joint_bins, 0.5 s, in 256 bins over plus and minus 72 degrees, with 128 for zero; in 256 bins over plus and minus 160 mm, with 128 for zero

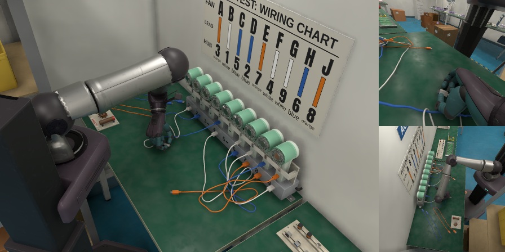R joints 42 85 44 81 114 -90 48, 406 -186 1, -9 -43 -90, -98 21 0, 6, tips 17 32 107, 18 62 108, 6 44 73, -10 40 66, -22 40 59. Torso joints 778. Base. Camera -459 -472 901, 73 17 -66, 24 -97 1

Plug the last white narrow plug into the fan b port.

127 130 129 126 129 128 128 16 128 128 128 128 128 128 128 128 129 128 128 128 128 128 128 128 128 128 128
